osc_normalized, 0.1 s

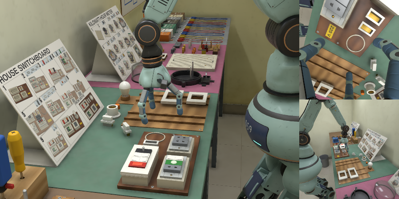R 358 -61 99, -9 6 -99, 90 -42 -11, 111, tips 0 -64 147, 55 32 147, -55 32 147. Base. Camera 613 1020 611, -19 -90 -39, -98 22 -3

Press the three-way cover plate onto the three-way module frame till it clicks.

[-0.062, -0.155, 0.002, -0.019, -0.011, -0.004, -0.57, 0.000, 0.000, 0.000, 0.000, 0.000, 0.000, 0.000, 0.000, 0.000, 0.000, 0.000, 0.000]
